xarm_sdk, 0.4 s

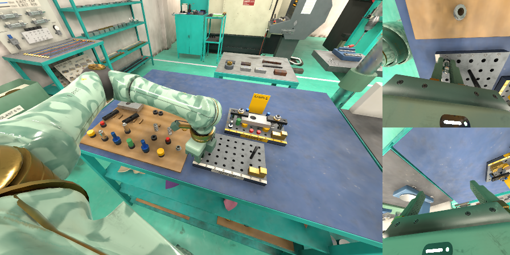R 532 -305 1059, 48 0 -87, 0 100 1, 110. L 406 167 894, 1 1 -100, 100 1 1, 17. Base. Camera 155 44 1324, 59 38 -71, 54 -84 0
right.set_servo_cartesian([532.3, -304.7, 1059.3, 179.6, 29.0, 179.7])
right.set_gripper_position(850)
left.set_servo_cartesian([405.9, 167.5, 893.7, 179.5, -0.3, 90.4])
left.set_gripper_position(128)
base.move(0.0, 0.0, 0.0)

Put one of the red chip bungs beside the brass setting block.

right.set_servo_cartesian([532.7, -304.6, 1059.0, 179.6, 29.0, 179.7])
left.set_servo_cartesian([405.6, 167.4, 895.2, 179.5, -0.3, 90.4])
left.set_gripper_position(229)
base.move(-0.1, 0.0, 0.0)
